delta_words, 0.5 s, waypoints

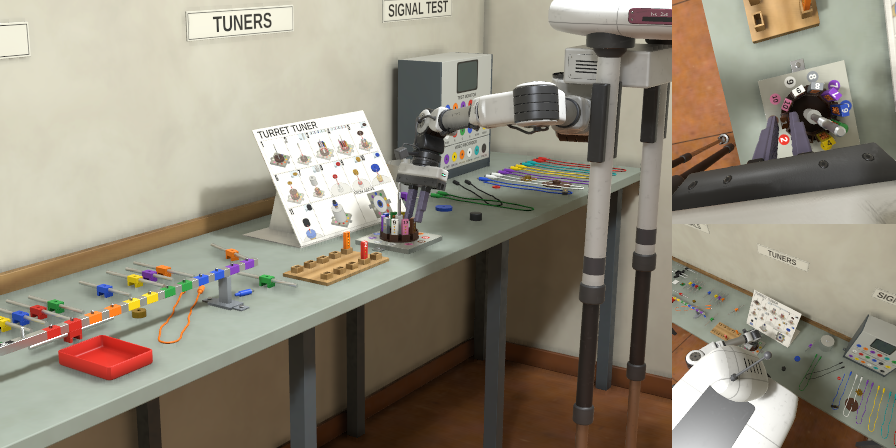R 177 590 2409, -22 93 -30, -80 0 60, 17. Base. Camera 659, 0 24 97, 100 1 0

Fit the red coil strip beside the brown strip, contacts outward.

R left 3 up 39 near 6 cw 6 B500500500
